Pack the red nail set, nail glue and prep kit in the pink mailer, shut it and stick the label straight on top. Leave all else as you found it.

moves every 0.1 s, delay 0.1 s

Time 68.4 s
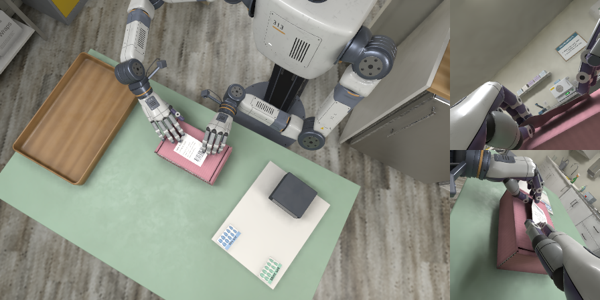C577 R446748339508599489558487420029t555604574i527643597m504653602r483645597l460623585e433706443 L483738308467547418518588543000t515461624i521445625m504446626r488451622l473449610e580750326

R506510497 Lt500510500i500493500l499486500
R510505495 L500501499t500510500l500489500
R514503493i500499501 L500502500r500494500l500493500
R515502492m501497504 L500503500t500506501i500499500
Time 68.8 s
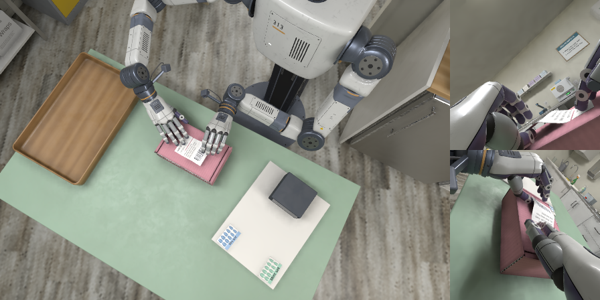C577 R449751337508599488559485420030t555604574i527643596m504656599r483645597l460623585e434709441 L483737308467546418518589543015t515468623i521439625m504438626r488440621l472436610e579750325

R515502492i500499502 L500504500
R514502492m501496504
R514501492m501497503 L500505500t500507502
R514502493i501500500m501497503 Lt500508502
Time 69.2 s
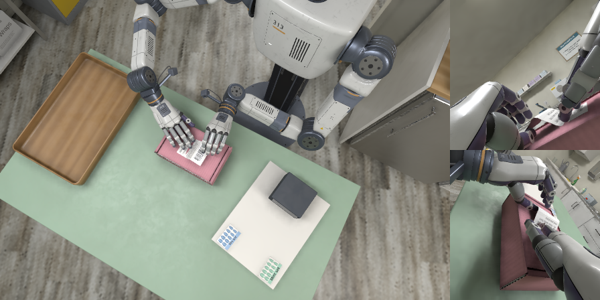C577 R455751334509599488559485420030t555604574i527643597m504654601r483645597l460623585e434711438 L483738308467547418517589543015t515467623i521438625m504438626r488437621l473435610e579750325

R510505495i500501500m501497504 L500501500
R505510497m502496505 L500496499t500509502
R501510499 L501495499t501509502
Ri500500499 L504497500
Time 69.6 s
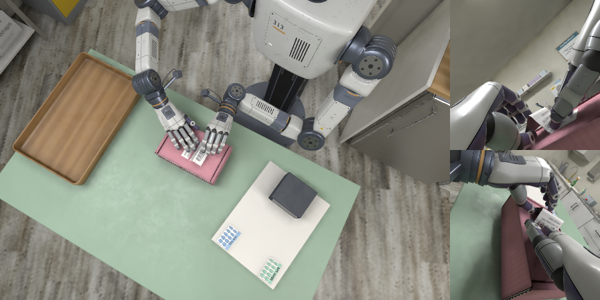C577 R458752332509599487558484420032t555604574i527645595m504656598r483646596l460623585e434713436 L483737308467547418518588543019t515472625i521438625m504438626r488437621l473435610e579750325

Rm502494507 L507499500
Ri500499501m502493508 L508500500t500501500
Ri500498503m502492509r499498502 L509500501t499501499
Ri500498503m501491510 L511500502t498500499
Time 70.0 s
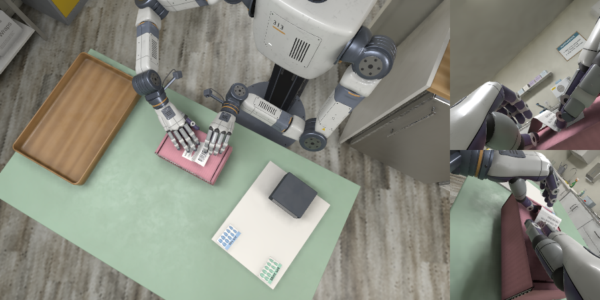C577 R459753331509599486559483421032t555604574i527645594m505657598r483646596l460623585e435713437 L485736308467547418518588543021t516474626i521438625m504438626r488437621l473435610e581750324

Ri500497504m501491510r499498503 L517500501t498499499
Rm501490511 L523501500t499496500
Rm501490511 L523505501t500495500e520501495
Rm501489511 L517509501
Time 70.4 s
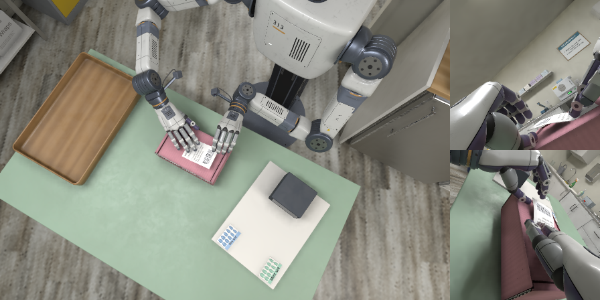C577 R459752331510599486559483421031t555604574i527645596m505656599r482645597l460623585e435713437 L493736309467547418518588543019t515472625i521438625m504438626r488437621l473435610e587751324

R499506502m501489511r500499501 L509508500
Rm501489511 L503506499
hold
Ri500498502m501489512 L499503498t498505500
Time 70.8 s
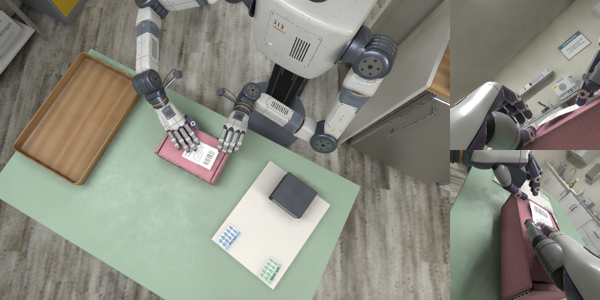C577 R459752331509599486558483421031t555604574i527644596m504655600r482645598l460623585e435713437 L497738310467547418517588543012t516464624i521438625m504438626r488437621l473435610e591752323

Lt498506501
R501505501i500497502m501488513 Lt498507501
R505501498i500496503 Lt498509501
R510499495504498502500i500497503m502488512
R515500492 Lt498510501
R518503491i500502499m503490509r500500499 Lt498510502
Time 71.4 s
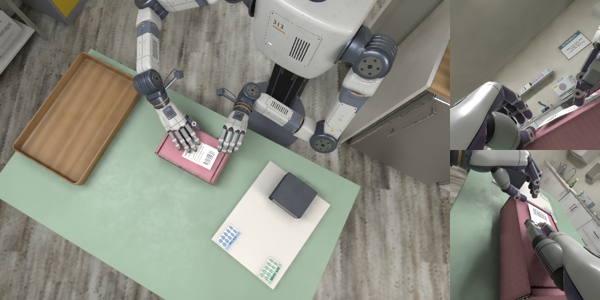C577 R460751331509599486559483421027t555604574i527641599m503651604r482644598l460623585e435713435 L497738310467547418517588543012t515465623i521438625m504438626r488437621l473435610e591752323

R519505491503499501500m504492507 Lt498511502
R519506491i500502498m504493506r500501499e500505485 Lt498511502
R519505491m505494506 Lt498511502
R515504492m505494505 Lt498512502
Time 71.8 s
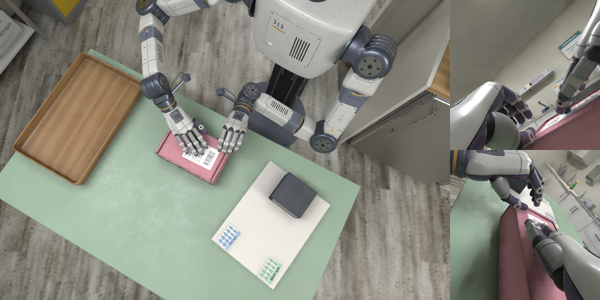C577 R467750327510598486559482421027t555604574i527643597m503649606r482644597l460623585e435716431 L497738310467547418517588543013t515466623i521438625m504438626r488437621l473435610e591752323

R510505495m504495505
Rm504496504 Lt498512502
Rm504498503 Lt498513502
R501504500m503497503
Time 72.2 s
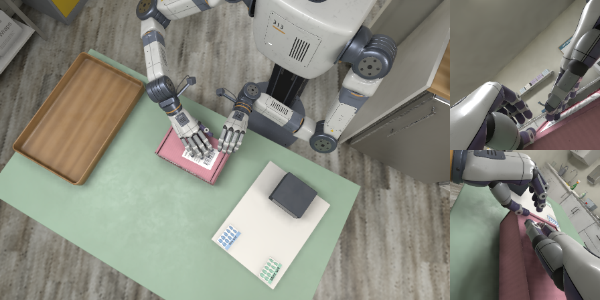C577 R471750325510599486559483421028t555604574i527643597m505650605r482645597l460623585e435717428 L497738310467547418517589543014t515467624i521438625m504438626r488437621l473435610e591752323

R501503500m503497503 L500504498t498516502i500497500m500497500r500498500l500497500
R501494500 L500496498t498517502
R500484501m502497503 L500486498t498519502i500497500m500497500r500497500l500497500
R494475504m501498502 L502479497t498519501i500496500m500496500r500496500l500497500
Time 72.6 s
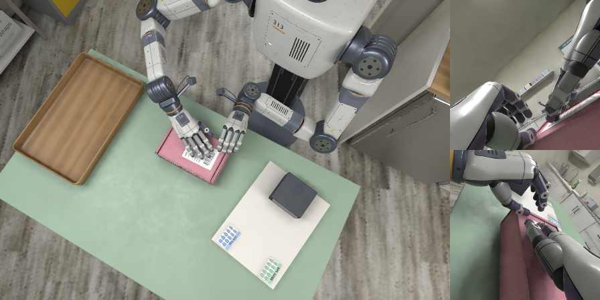C577 R471751325510599487559484421029t555604574i527643597m505652604r482645597l460623585e435717428 L497738309467546418517589543016t515467624i521437625m504436626r488436621l473434610e591752323

R486471509m498503497 L505477495t499513500l500497500
R477475516m497504496 L510478491500499500500t501498499i500495500m500495500r500495500l500495500e503494490
R470483521m497504496 L514481488t502493499i500495500m500495500r500495500l500495500e508494487
R465487523 L516484485i500495500m500495500r500495500l500495500
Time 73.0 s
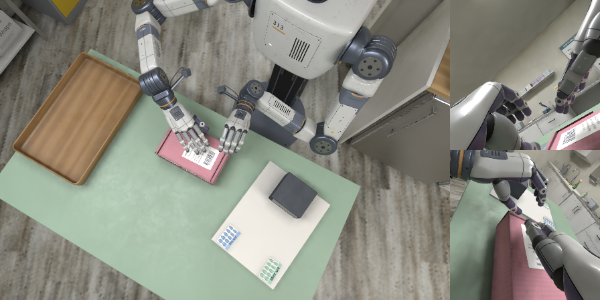C577 R466740328509599488560486421028t555604574i527643597m506651604r482645597l460623585e433711430 L499729307468547418518588544041t513487625i521432625m504431626r488431621l473429610e591751320

R464488524 L517486484t501498500i500495500m500495500r500495500l500495500
R464488524 L517484484t500502500i500496500m500496500r500495500l500495500
R464488524 L517484484t500502500i500497500
R464488524 L517484484499499500500t500504500i500496500m500496500r500496500l500496500
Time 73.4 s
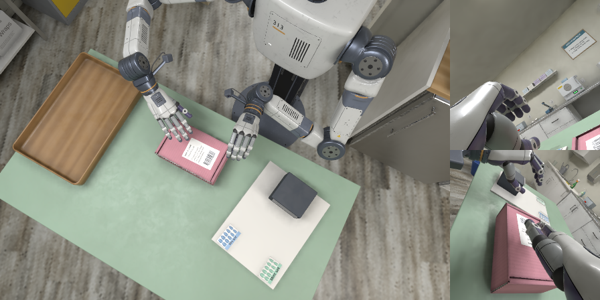C577 R452734338509599488560486421029t555604574i527643597m504653602r482645597l460623585e431703441 L506722301468547418518588544041t515481625i521425625m504425626r488425621l473423610e596748315

R464488524 L517485484t500502500m500497500r500498500l500498500
R468489522 L517485485t500505500i500495500m500494500r500495500l500495500e514491486
R474491518 L516486485t500504500
R484495511 L512490489
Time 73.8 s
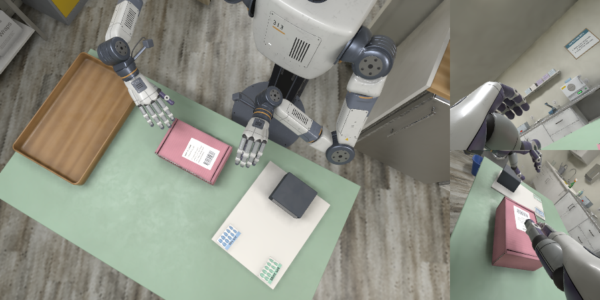C577 R438730348509599488560485421029t555604574i527643597m504653602r482645597l460623585e432695449 L512716295468547417517588543049t515485625i521421625m504421626r488421621l473418610e602746310

R493498504
hold
hold
hold
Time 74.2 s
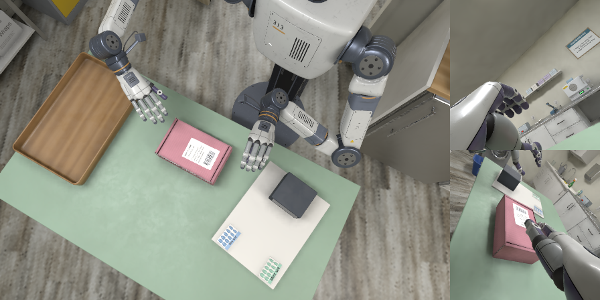C577 R434728350509599489560486421029t555604574i527643597m504653602r482645597l460623585e432693451 L515713292468547417517589543055t515488625i521419625m504418626r488418621l473415610e605744308

R514504491
R528508481
R539511473
R543511470
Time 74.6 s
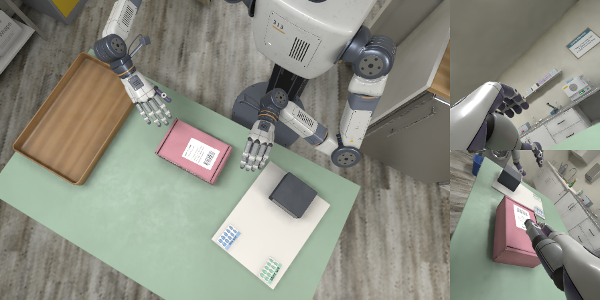C577 R439730347509599489560486421029t555604574i527643597m504653602r482645597l460623585e432696449 L515713292469546417517589543055t515488625i521419625m504418626r488418621l473415610e605744308

R545512470
R545511470
R545511469500501500500e501520466
R543512470
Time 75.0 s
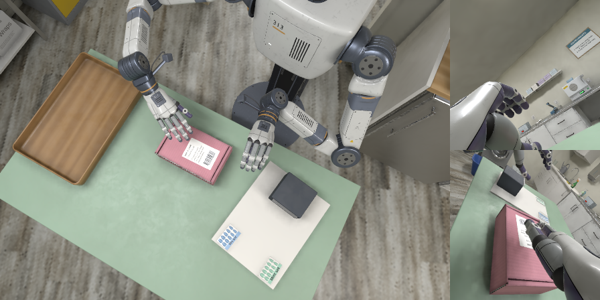C577 R456734335509599489560486421029t555604574i527643597m504653602r482645597l460623585e431706437 L515713292469546417517589543055t515488625i521419625m504418626r488418621l473415610e605744308

R538517474
R530521480
R519525487
R510527493
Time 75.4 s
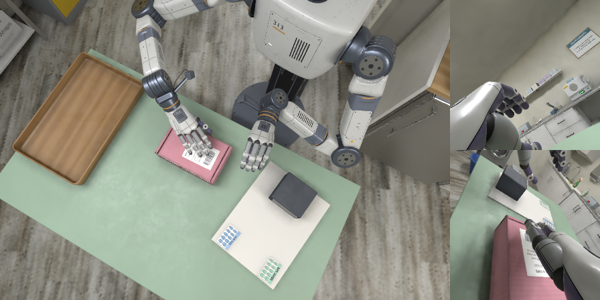C577 R472741324508599490559487421029t555604574i527643597m504653602r482645597l460623585e433714424 L515713292469547417517589543055t515488625i521419625m504418626r488418621l473415610e605744308

R504524497
R501518499
R500514500
R500513501m500500499
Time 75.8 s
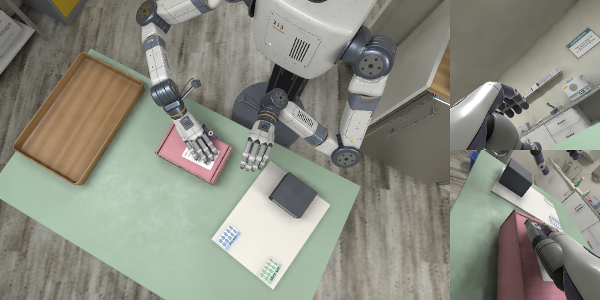C577 R475750322508599489559486420029t555604574i527643597m504653602r482645597l460623585e436718423 L515713292469547417517589543055t515488625i521419625m504418626r488418621l473415610e605744308

R500510501m500499501
Rm501497503
Rm501497504
Ri500498503
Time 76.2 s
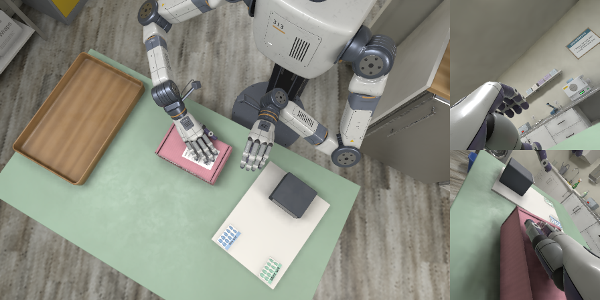C577 R475752322509599487559484421032t555604574i526645595m504657597r482646596l460623585e436719425 L515713292468546417517589543055t515488625i521419625m504418626r488418621l473415610e605744308

Ri500497504
Rm501495506r501498502
Rm501494507
R500496500i501497504m501494507r501497503
R500482501m501494507
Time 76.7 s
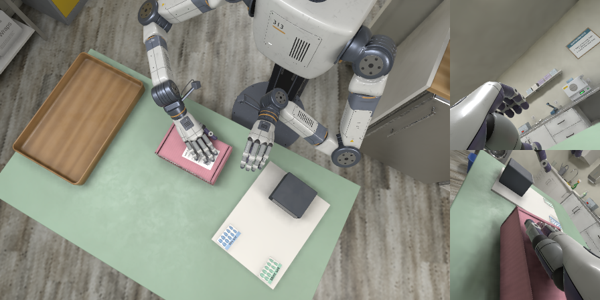C577 R475752322510599486559483421032t555604574i527645595m504656598r482646596l460623585e436719425 L515713292469546417517589543055t515488625i521419625m504418626r488418621l473415610e605744308

R493471505i501498502m501494507
R480467513i500501499m500498503r499501499
R468472522m499502498
R460478528
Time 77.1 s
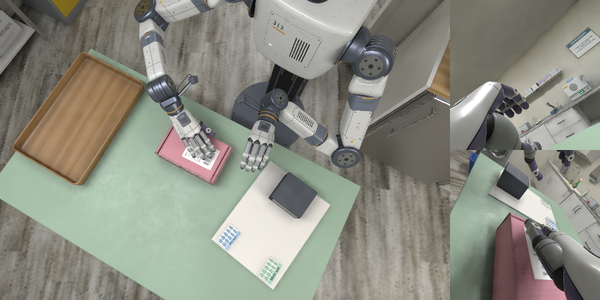C577 R471743324509599489559486421027t555604574i527642598m505650606r483644599l460623585e434714426 L515713292468547417517589543055t515488625i521419625m504418626r488418621l473415610e605744308

R456483531m500502497
R454485531
R455485531m500501499
R456485530
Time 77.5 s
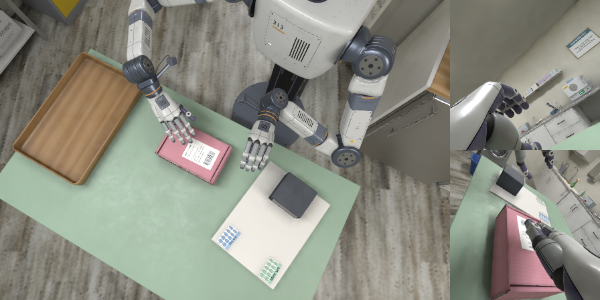C577 R457736335508599489559486421029t555604574i527644597m504653603r482645598l460623585e431704439 L515713292468546417517589543055t515488625i521419625m504418626r488418621l473415610e605744308

R457486529
R462488526
R473491519
R486495509
